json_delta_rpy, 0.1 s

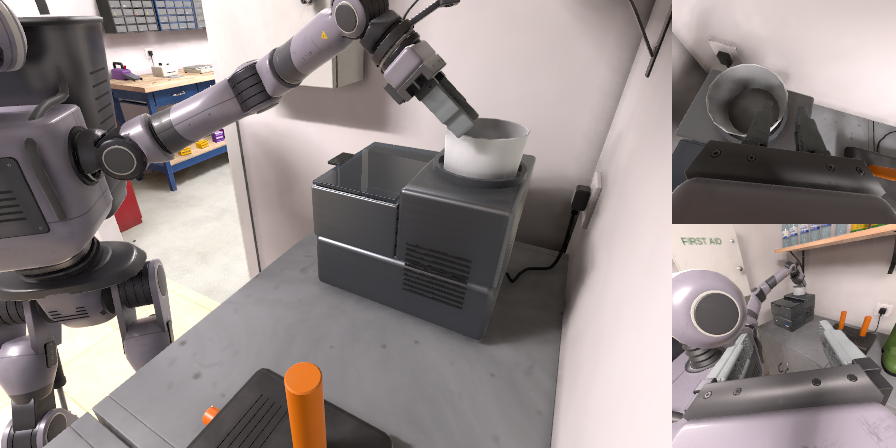R 287 -89 439, -8 99 -7, 99 8 8, 94. L 371 801 342, 43 61 -66, 81 -59 -2, 33. Camera 839 519 479, -85 17 -50, 21 98 -2

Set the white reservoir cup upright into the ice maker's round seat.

{"left": {"position": {"x": -9.6, "y": -14.7, "z": 6.0}, "rotation": {"roll": -0.1, "pitch": 0.3, "yaw": -0.1}, "grip": 0.78}}
